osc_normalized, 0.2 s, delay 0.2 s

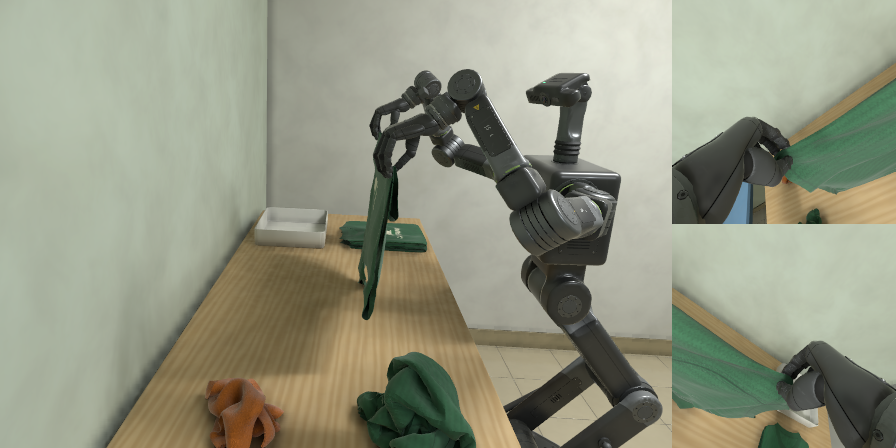R 485 -303 477, 18 0 -98, 98 0 18, 0, tips 15 46 121, 16 60 125, 4 59 126, -13 53 121, -27 54 109. L 488 304 477, 17 -1 -98, -98 0 -17, 0, tips 18 -46 121, 24 -61 125, 3 -59 125, -13 -55 122, -27 -56 110. Base. Camera 572 1376 678, 3 -96 -29, -100 -4 5

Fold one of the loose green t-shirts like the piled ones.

[-0.067, -0.001, 0.203, 0.000, 0.000, 0.000, 0.99, 0.000, 0.000, 0.000, 0.000, 0.000, 0.000, 0.000, 0.000, 0.000, 0.000, 0.000, 0.000, 0.000, 0.000, 0.000, -0.074, 0.000, 0.206, 0.000, 0.000, 0.000, 1.00, 0.000, 0.000, 0.000, 0.000, 0.000, 0.000, 0.000, 0.000, 0.000, 0.000, 0.000, 0.000, 0.000, 0.000, 0.000, 0.000, 0.000, 0.000]
